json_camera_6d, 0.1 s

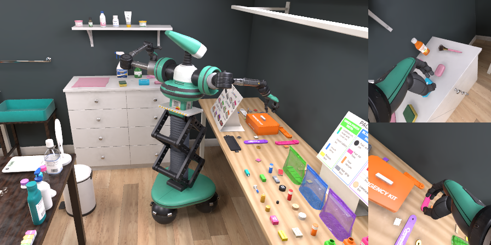R 586 -82 1975, -2 91 42, 98 -6 19, 28, tips 14 25 124, 24 68 125, 6 68 125, -10 41 66, -21 39 59. L -261 -519 2601, -1 91 42, -27 40 -87, 22, tips 15 -29 125, 24 -65 126, 7 -66 125, -10 -40 66, -21 -39 59. Base. Camera 953, 2 -91 -42
{"right": {"position": [0.586, -0.082, 1.975], "rotation": [-0.194, -0.413, 0.890, 0.981, -0.059, 0.187], "gripper": 0.028, "thumb": [0.014, 0.025, 0.124], "index": [0.024, 0.068, 0.125], "middle": [0.006, 0.068, 0.125], "ring": [-0.010, 0.041, 0.066], "little": [-0.021, 0.039, 0.059]}, "left": {"position": [-0.261, -0.519, 2.601], "rotation": [0.962, 0.124, -0.245, -0.275, 0.403, -0.873], "gripper": 0.022, "thumb": [0.015, -0.029, 0.125], "index": [0.024, -0.065, 0.126], "middle": [0.007, -0.066, 0.125], "ring": [-0.010, -0.040, 0.066], "little": [-0.021, -0.039, 0.059]}, "base": [0.000, 0.000, 0.000]}

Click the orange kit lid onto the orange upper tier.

{"done": true}
